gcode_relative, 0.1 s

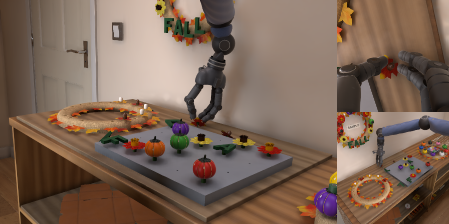R 990 -288 55, -3 27 -96, 78 -60 -20, 19, tips 0 -21 177, 15 20 178, -15 20 178. Camera -162 -802 372, 85 47 -24, 49 -87 3

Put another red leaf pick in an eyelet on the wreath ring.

G91 G1 X0.1 Y0.3 Z-0.5 A0.0 B0.0 C0.0 S19.2
